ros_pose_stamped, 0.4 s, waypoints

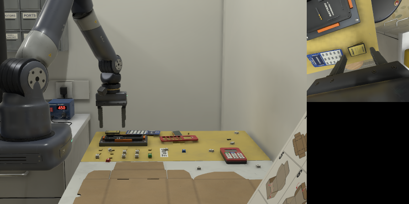R 284 325 39, 1 0 -100, -100 0 -1, 71. Base. Camera 434 -1257 393, 0 99 -17, 100 0 -1
pose: {position: {x: 0.2841, y: 0.3254, z: 0.0392}, orientation: {x: -0.706, y: 0.708, z: -0.004, w: 0.002}}
gripper: {position: 0.0710}
base: {forward: 0.0000, left: 0.0000, turn_left: 0.000}

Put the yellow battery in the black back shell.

pose: {position: {x: 0.2844, y: 0.3276, z: 0.0358}, orientation: {x: -0.706, y: 0.708, z: -0.002, w: 0.004}}
base: {forward: -0.0002, left: -0.0002, turn_left: 0.000}
